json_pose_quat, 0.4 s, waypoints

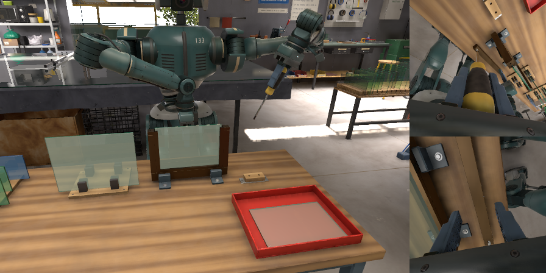R 294 -20 863, 1 0 -100, -100 1 -1, 50. L 362 275 1083, -9 -39 -91, 62 -74 26, 29. Base. Camera 1179 -112 1279, -90 17 -41, 18 98 1
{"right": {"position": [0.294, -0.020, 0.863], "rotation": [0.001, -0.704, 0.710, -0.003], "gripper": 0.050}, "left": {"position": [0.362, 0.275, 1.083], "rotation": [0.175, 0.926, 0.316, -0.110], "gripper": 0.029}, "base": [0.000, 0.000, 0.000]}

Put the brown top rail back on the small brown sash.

{"right": {"position": [0.295, -0.020, 0.771]}, "left": {"gripper": 0.001}}
